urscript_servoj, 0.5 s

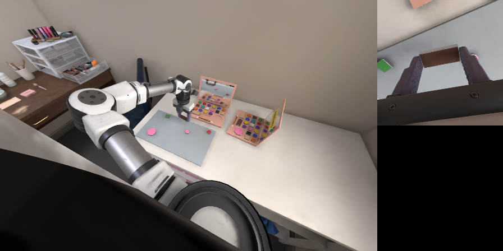R joints -79 105 106 100 -102 -71 -6, 683 271 72, 1 0 -100, -18 -98 0, 57. Torso joints 617. Base. Camera 238 32 622, 56 27 -78, 43 -90 0
servoj([-1.3748, 1.8293, 1.8564, 1.7397, -1.7869, -1.2474, -0.1110])
rq_move(122)
set_torso([0.617])
set_base([0.000, 0.000, 0.0000])

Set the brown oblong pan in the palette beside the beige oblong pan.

servoj([-1.0728, 1.7754, 1.8878, 1.5456, -1.7937, -1.2611, -0.3557])
rq_move(133)
set_base([0.000, 0.000, 0.0002])
